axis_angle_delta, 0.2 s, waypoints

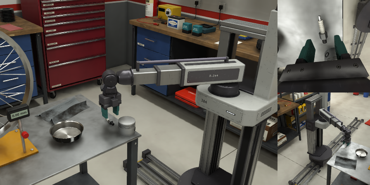R 573 -279 59, 0 0 -100, -100 8 0, 50. Base. Camera 1321 762 775, -60 -67 -43, -75 66 3

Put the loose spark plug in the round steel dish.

position: 0.0 0.0 -4.7; rotation: 0.49 0.84 0.22 0.4
base: 0.0 0.0 0.0
